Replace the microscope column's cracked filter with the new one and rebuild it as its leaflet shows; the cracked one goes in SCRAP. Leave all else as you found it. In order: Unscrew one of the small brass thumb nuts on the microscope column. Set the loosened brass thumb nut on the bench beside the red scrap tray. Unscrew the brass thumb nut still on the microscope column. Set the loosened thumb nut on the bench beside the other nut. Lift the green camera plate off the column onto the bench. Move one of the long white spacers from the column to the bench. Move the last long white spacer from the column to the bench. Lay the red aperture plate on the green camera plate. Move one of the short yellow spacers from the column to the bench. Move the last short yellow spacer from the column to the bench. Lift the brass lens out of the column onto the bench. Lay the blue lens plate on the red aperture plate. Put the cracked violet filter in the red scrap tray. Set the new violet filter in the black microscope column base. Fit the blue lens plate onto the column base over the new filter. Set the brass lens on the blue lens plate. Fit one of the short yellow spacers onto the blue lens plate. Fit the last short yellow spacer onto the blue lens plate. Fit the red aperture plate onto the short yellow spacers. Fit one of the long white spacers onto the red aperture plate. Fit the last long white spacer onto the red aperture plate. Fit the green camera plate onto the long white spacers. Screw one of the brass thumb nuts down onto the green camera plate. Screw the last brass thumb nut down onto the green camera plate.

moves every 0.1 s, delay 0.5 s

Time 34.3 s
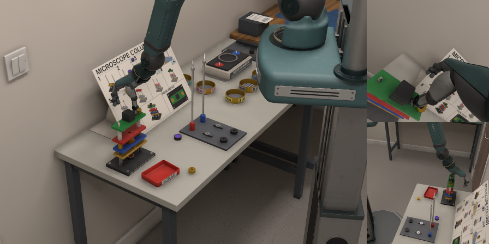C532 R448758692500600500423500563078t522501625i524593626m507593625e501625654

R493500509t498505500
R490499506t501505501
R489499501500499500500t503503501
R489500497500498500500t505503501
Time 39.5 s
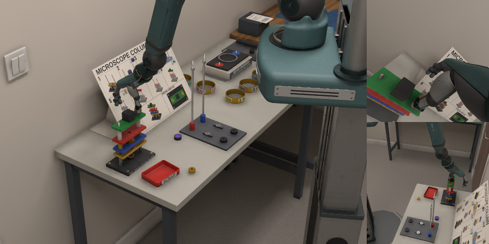C532 R449758692500600500423500563081t518498624i524593626m507593625e501624654

R513500496500501500500t500503500i500496500m500497500
Rt500501499i500497499
Rt499498500i501500500m500501501
hold
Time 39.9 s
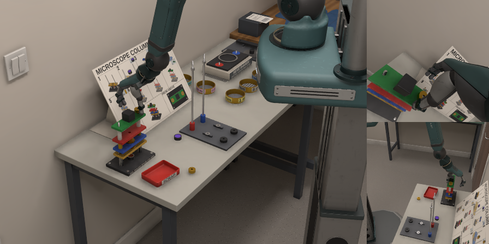C532 R453758689500600500423500564068t515500624i524584625m507582625e501622654

Ri500495500m500495500
Rt500505500i500495500
Rt500505500i500495500m500495500
Rt500505500i500495500m500495500
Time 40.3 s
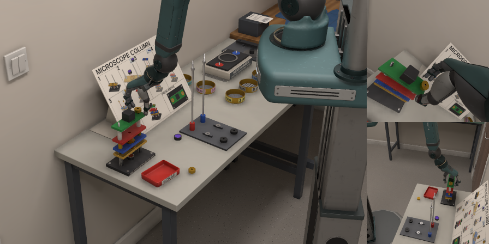C532 R457758688500600500424500565055t515510624i524580625m507580625e502621655

Rt500505500i500495500m500495500
Rt500504500i500495500m500495500
Rt500505500i500495500m500495500
Rt500505500i500495500m500495500
